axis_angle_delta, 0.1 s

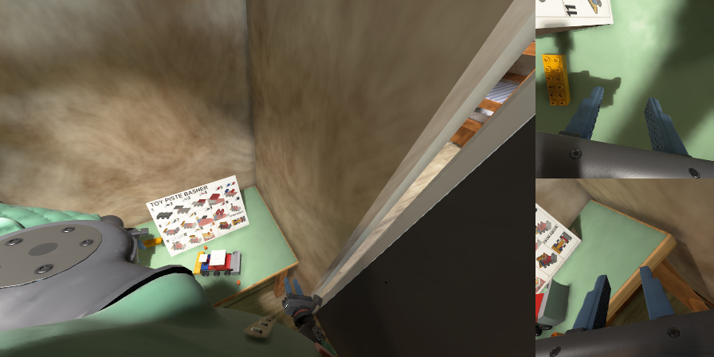R 367 43 75, 74 55 -39, 37 -81 -45, 35. L 175 675 135, -1 -6 -100, -87 -50 4, 48. Base. Head 25 45. Camera 124 39 914, 64 30 -71, 42 -91 0

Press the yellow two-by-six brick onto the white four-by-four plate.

right position: 0.0 0.0 0.0; rotation: 0.16 0.96 -0.23 0.1
left position: 2.3 5.0 -3.0; rotation: 0.23 -0.01 0.97 9.3
base: 0.0 0.0 0.0
head: -0.1 0.0
